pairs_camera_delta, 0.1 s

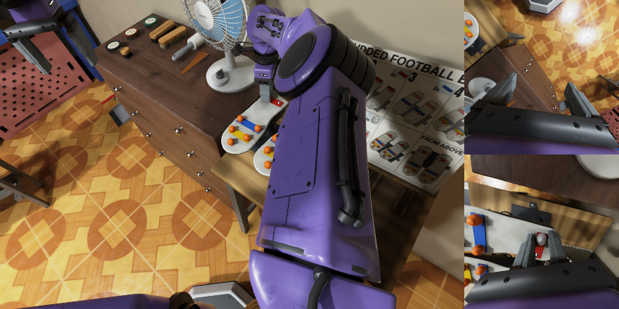R 106 -186 727, 13 55 83, 29 -82 50, 28. L -346 -196 503, 13 55 83, -99 15 5, 94. Base. Camera 681, -13 -55 -83

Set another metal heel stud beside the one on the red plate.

R: position x=-3 y=-13 z=-23 rotation rx=-0.1 ry=-0.6 rz=-0.8 | L: position x=+0 y=+0 z=+0 | base forward=+0 left=+0 turn_left=+0.0
